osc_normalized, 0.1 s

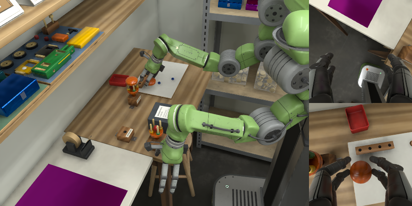R 617 -260 81, 40 -15 -90, -33 -94 1, 43, tips 18 -30 146, 18 30 147, -18 35 147, -18 -34 147. L 431 342 151, 25 7 -97, 26 -96 0, 126, tips 18 74 147, 18 -74 147, -18 -74 147, -18 74 147. Base. Camera 304 907 979, 18 -73 -66, -98 -18 -7

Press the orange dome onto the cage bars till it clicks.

[-0.063, 0.084, 0.055, 0.000, -0.002, 0.096, 0.31, 0.000, 0.000, 0.000, 0.000, 0.000, 0.000, 0.000, -0.007, -0.004, 0.000, 0.006, -0.001, 0.000, 0.000, 0.000, 0.000, 0.000, 0.000, -1.00, 0.000, 0.000, 0.000, 0.000, 0.000, 0.000, 0.000, 0.000, 0.000, 0.000, 0.000, 0.000, 0.000, 0.000, 0.000]
